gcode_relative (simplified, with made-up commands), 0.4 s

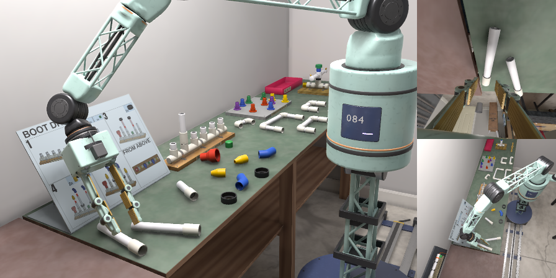R 826 -420 80, 11 59 -80, -98 18 0, 55. Base. Camera 1495 327 650, -77 -53 -34, -55 83 -6

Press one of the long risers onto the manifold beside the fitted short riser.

G91 G1 X4.0 Y22.0 Z-28.9 A0.1 B-0.5 C-0.5 S54.9
